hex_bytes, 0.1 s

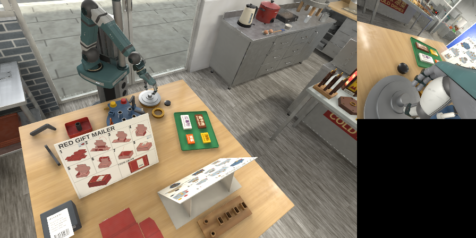R -70 913 1001, -1 100 0, 86 1 -51, 40, tips 15 19 124, 24 74 125, 6 75 126. Base. Camera 1007, 10 76 64, 99 -13 0

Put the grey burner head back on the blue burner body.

800800800800800800941800800800800800800800800800800800800
